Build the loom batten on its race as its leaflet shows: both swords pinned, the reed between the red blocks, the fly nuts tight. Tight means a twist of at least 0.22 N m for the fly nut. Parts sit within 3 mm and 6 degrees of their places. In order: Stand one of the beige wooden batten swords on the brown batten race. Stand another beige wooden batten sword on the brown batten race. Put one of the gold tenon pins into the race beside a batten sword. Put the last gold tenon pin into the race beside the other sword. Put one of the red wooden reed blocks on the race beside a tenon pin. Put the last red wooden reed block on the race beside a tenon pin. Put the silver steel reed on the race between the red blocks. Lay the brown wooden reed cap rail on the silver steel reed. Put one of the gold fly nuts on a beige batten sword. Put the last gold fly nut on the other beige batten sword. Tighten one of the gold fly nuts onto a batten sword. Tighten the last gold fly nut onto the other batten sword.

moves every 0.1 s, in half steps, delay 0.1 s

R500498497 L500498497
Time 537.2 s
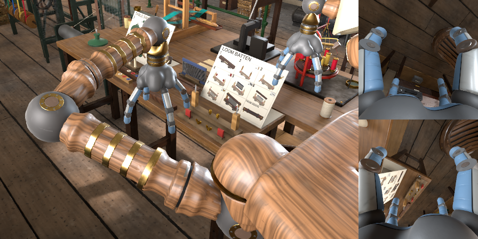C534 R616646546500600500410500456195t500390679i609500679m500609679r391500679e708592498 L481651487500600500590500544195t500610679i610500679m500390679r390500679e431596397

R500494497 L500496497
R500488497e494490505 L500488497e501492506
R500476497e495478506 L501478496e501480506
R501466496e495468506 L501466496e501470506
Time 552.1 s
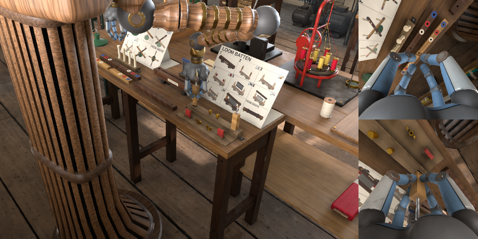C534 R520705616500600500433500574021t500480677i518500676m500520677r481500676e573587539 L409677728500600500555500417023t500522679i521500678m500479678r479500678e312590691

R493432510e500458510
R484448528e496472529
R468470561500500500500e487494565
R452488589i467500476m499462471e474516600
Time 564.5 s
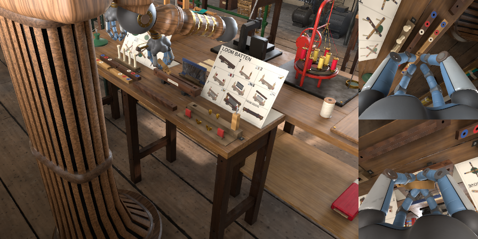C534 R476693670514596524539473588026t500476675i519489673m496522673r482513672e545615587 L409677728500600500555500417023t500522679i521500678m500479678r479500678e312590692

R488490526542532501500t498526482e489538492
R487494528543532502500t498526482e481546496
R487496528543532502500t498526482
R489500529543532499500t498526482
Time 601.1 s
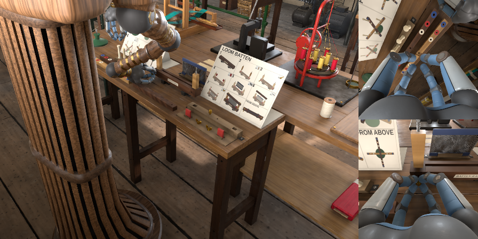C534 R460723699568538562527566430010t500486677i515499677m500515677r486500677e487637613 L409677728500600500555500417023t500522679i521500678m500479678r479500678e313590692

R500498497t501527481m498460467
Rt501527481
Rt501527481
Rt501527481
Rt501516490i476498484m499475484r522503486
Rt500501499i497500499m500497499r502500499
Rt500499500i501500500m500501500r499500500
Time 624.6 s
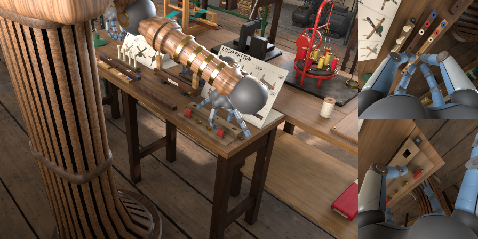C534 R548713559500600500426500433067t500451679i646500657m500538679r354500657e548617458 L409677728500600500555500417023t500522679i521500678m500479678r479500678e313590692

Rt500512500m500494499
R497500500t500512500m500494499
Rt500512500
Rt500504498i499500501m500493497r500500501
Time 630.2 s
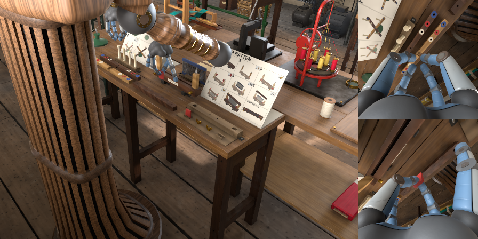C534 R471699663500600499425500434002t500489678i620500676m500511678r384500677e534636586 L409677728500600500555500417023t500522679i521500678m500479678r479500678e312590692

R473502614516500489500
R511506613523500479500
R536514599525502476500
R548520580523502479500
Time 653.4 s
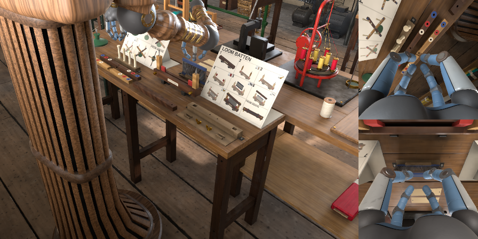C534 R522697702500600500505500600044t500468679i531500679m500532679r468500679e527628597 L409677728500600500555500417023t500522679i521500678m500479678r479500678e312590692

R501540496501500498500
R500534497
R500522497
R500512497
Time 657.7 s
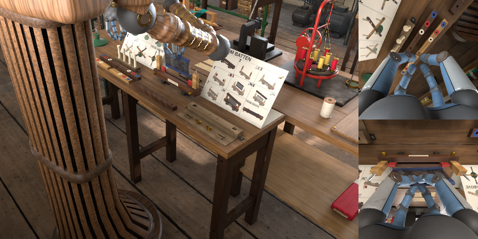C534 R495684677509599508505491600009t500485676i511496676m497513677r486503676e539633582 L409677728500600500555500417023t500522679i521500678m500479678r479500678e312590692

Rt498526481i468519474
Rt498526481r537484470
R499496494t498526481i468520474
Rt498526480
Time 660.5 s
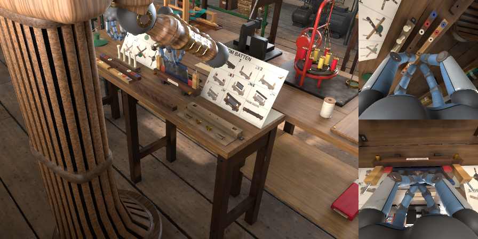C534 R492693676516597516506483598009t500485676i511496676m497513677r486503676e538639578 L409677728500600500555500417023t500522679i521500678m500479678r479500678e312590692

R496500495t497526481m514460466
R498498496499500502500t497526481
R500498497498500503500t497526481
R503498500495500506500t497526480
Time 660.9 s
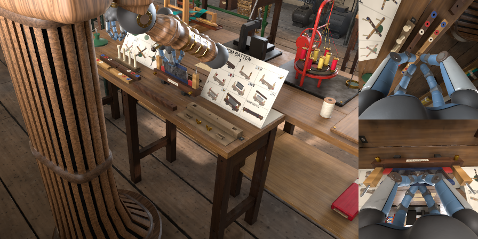C534 R492694676515598515506484598009t500485676i511496676m497513677r486503676e537640578 L409677728500600500555500417023t500522679i521500678m500479678r479500678e312590692

R506498502494498508500t497526480
R509496504491498508500t497526480
R511496506491500508500t497527480
R509498504493500510500t496527480m515460466e499486514
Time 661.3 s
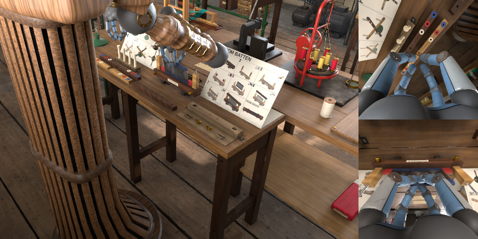C534 R493694677510599510506489599009t500485676i511496676m497513677r486503676e537639579 L409677728500600500555500417023t500522679i521500678m500479678r479500678e312590692

R509500504493500510500t496527480
R509498504494500508500t496527480
R506500505494500508500t496527480
R508504503495500506500t496527480
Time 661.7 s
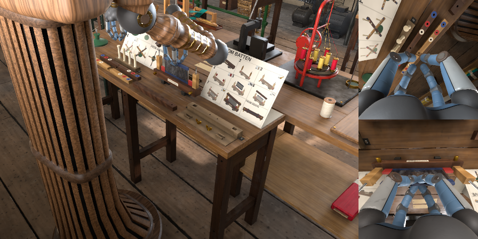C534 R495694678503600505507495600009t500485676i511496676m497513677r486503676e537637581 L409677728500600500555500417023t500522679i521500678m500479678r479500678e312590692

R506506502496500505500t496527480
R503506500t496527480
R502506497t496527480m516460465
R501508496t496527480
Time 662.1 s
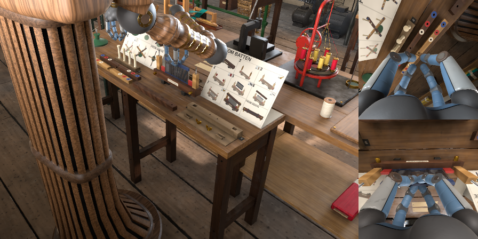C534 R496696679500600502507498600009t500485676i511496676m497513677r486503676e536637582 L409677728500600500555500417023t500522679i521500678m500479678r479500678e312590692

Rt496527480
Rt496527480
Rt496527480
Rt496527480
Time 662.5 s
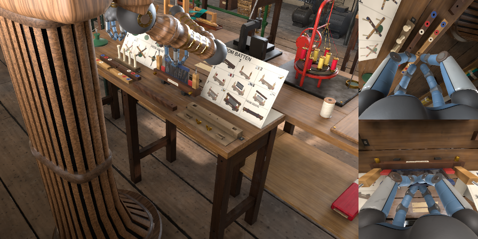C534 R496697679500600503507497600009t500485676i511496676m497513677r486503676e536638581 L409677728500600500555500417023t500522679i521500678m500479678r479500678e312590692

Rt497519487i474514481m508467475r530487477
Rt499506497i492504496m504490495r509496495
Rt500499500i501500500m500501500r499500500
Rt500499500i501501500
R501502496t500499499i502501499m501501499r499499499
Rt500498499i502501499m501501499r499499499
Rt500493500i510502501m502508500r493498500
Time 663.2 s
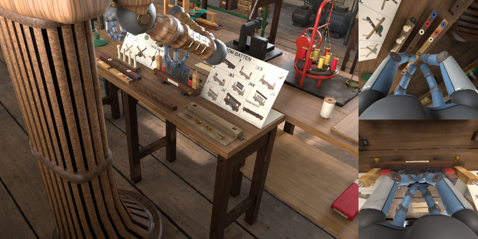C534 R496697679500600502507497600014t500482677i513495676m496516678r483504677e536638581 L409677728500600500555500417023t500522679i521500678m500479678r479500678e312590692

Rt500487502i517504503m503515501r487497502
Rt500488502i515504503m503513501r488497502
R500494497t500495502i508502502m502507501r493498502
R500472497t500500501i502501501
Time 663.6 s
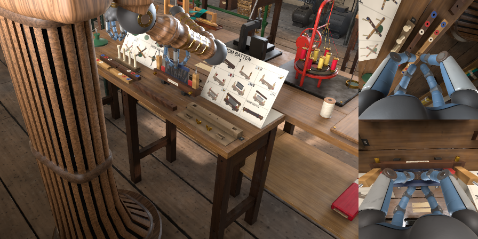C534 R496697679500600502507498600038t500470678i528499678m499528678r473501678e536638581 L409677728500600500555500417023t500522679i521500678m500479678r479500678e312590692

R498450496t500497500i504501500m500504500r495500500
R489440487t500491500i510501500m500510500r490500500
R475446474t500486500i515500500m500515500r485500500e517464510
R451474452497498500500t500489500e520470503
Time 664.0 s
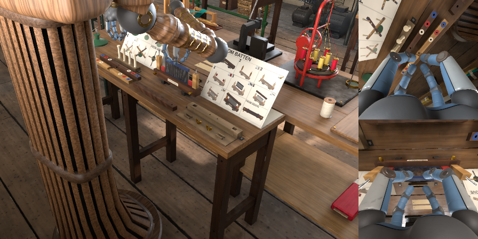C534 R495689678500600503507497600048t500466679i534500679m500534678r466500678e537635582 L409677728500600500555500417023t500522679i521500678m500479678r479500678e312590692

R433508433e514486495
R425546427496498502500i503500500e506506489
R427572431e492530484
R442600444e479554477
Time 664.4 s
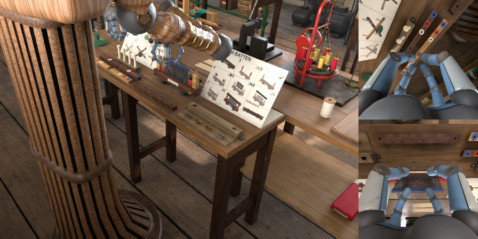C534 R482689666501600502506498600071t500455679i545500679m500545678r455500679e541632580 L409677728500600500555500417023t500522679i521500678m500479678r479500678e312590692

R456612458e473558475
R469604467e474550478
R478586476e477540483
R486562482e483526490
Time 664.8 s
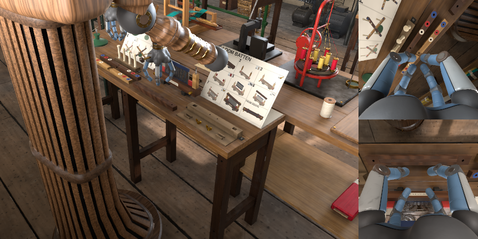C534 R471712657500600500506500600071t500455679i546500679m500546678r455500679e536643575 L409677728500600500555500417023t500522679i521500678m500479678r479500678e312590692

R491538488
R496518492
R496508495
hold
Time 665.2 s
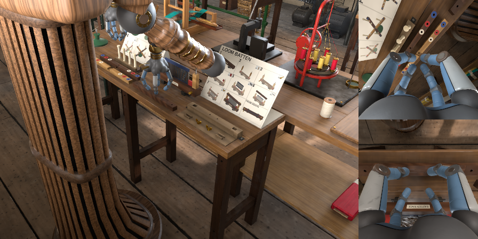C534 R469722655500600500506500600071t500455679i546500679m500546678r455500679e534648572 L409677728500600500555500417023t500522679i521500678m500479678r479500678e312590692

R500500497
hold
hold
hold
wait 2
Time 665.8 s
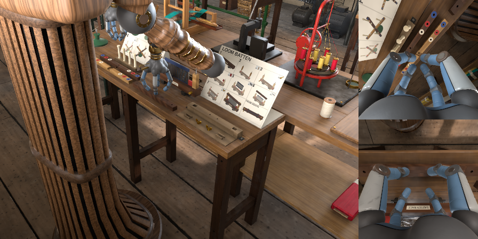C534 R469722655500600500506500600071t500455679i546500679m500546678r455500679e534648572 L409677728500600500555500417023t500522679i521500678m500479678r479500678e312590692

R488502486
R476508475
R478520476
R485528484
R493526492
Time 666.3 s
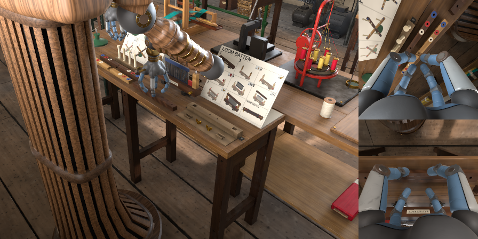C534 R465725651500600501506499600071t500455679i546500679m500546678r455500679e533650571 L409677728500600500555500417023t500522679i521500678m500479678r479500678e312590692

R498520496
R500512497
R500506497t500502500i497500500m500498500r502500500
Rt500508500i492500500m500493500r508500500
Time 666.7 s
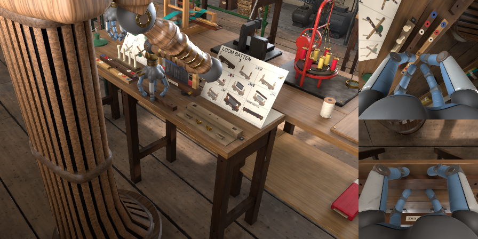C534 R464730651500600500506500600071t500455679i546500679m500546678r455500679e531653570 L409677728500600500555500417023t500522679i521500678m500479678r479500678e312590692

Rt500511500i488500500m500489500r512500500
Rt500512500i488500500m500489500r512500500
Rt500510500i489500500m500489500r511500500
Rt500504498i493500497m500494497r507500497
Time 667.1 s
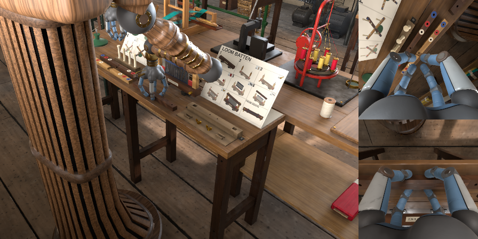C534 R464730650500600500506500600051t500466679i535500679m500536679r464500679e531653570 L409677728500600500555500417023t500522679i521500678m500479678r479500678e312590692

Rt500514491i478501487m501478488r523499487
R501500498t500525484i465502476m502465477r537498475
Rt500526484i465504476m503464477r538496475
Rt500523486i470509481m507469481r534490478
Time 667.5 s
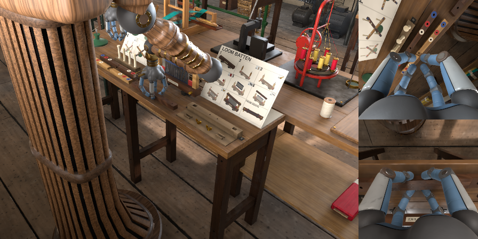C534 R464730651500600500506500600037t500471676i526494675m496528675r472507676e531653570 L409677728500600500555500417023t500522679i521500678m500479678r479500678e312590692

Ri474515484m509473483r530484481
Ri474517484m509473483r528480482
Ri474518484m510473483r528479482
R500496497t500522487i473519483r528477481
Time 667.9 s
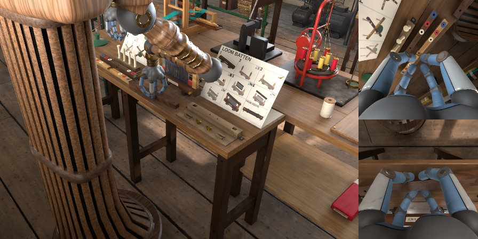C534 R464730651500600500506500600033t500473675i523491673m494525673r476511673e531653570 L409677728500600500555500417023t500522679i521500678m500479678r479500678e312590692

R500488497i473520483m511473483r528476481
R500476497i473521482m512473483r528474480e506486512
R501462496t499522486i473523482r528473480
R501450498t499522486i473524482m513473483r528472480
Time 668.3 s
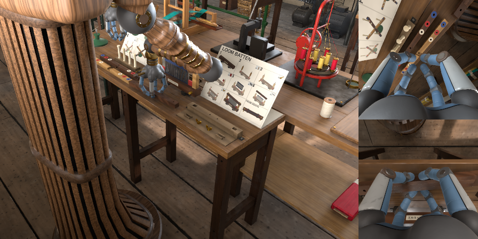C534 R464727651500600500506500600033t500473675i523491673m494525673r476510674e533651571 L409677728500600500555500417023t500522679i521500678m500479678r479500678e312590692

R503436500t499522486i473525482m514473483r528470480
R506424502t499522486i473526481r528469479
R513406509498502499500e517462527
R521388515498506499500t499522486i473528480m516472482e519450534
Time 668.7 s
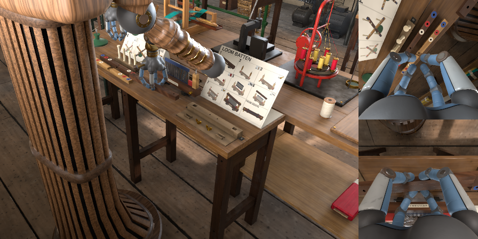C534 R465715651500600501506499600033t500473675i523492673m494526673r476510674e534648572 L409677728500600500555500417023t500522679i521500678m500479678r479500678e312590692

R526378522500506500500e519446534
R533380527500506500500e518446533
R544394535500506500500t499522486i472529480m517472481e516444532
R558412546e517444527
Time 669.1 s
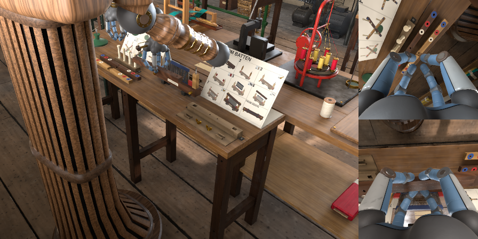C534 R472687657500600501510499599033t500473675i523492673m494526673r476510674e540634580 L409677728500600500555500417023t500522679i521500678m500479678r479500678e312590692

R574448557500502500500t499522486m518472481e515452521
R584482565500502500500t499522486m519472481e513460517
R578502560t499522486r528469480e515452516
R565508550t499522486m520471481e515450516
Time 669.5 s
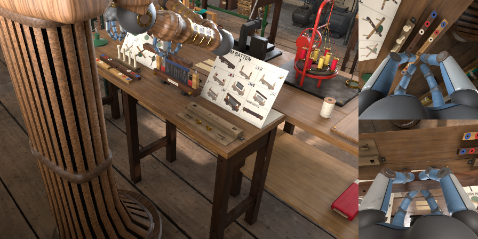C534 R488678670500600500512500599033t500473675i523492673m495526674r476510673e544623584 L409677728500600500555500417023t500522679i521500678m500479678r479500678e312590692

R545510533t499523486e506470512
R527508517t498523486
R512506507t498523486m521471481
R506502502t498523486m521471480
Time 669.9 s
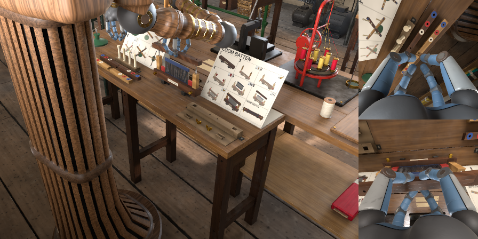C534 R497680678500600500512500599033t500473675i524492673m495526674r476511674e545620585 L409677728500600500555500417023t500522679i521500678m500479678r479500678e312590691

Rt498523485m522471480
Rt498523485r527469480
Rt498523485m522471480
Rt498523486m523471480
Rt498523486
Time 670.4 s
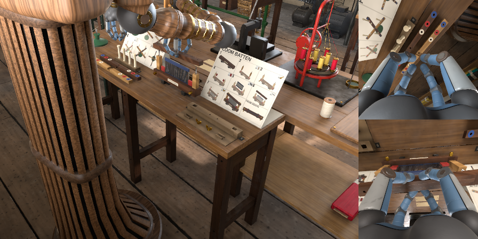C534 R497681678500600500512500599033t500473675i524491673m495526674r476511673e545620585 L409677728500600500555500417023t500522679i521500678m500479678r479500678e312590692

Rt498523486r527469481
R500498497t498523485m524471479
Rt498523485
Rt498523485
Rt498523485m524471479
Rt498523485
Rt498523485
R501502496499504502500t498523485
R501506496499508502500t498523485
R501510496500508503500t498523485
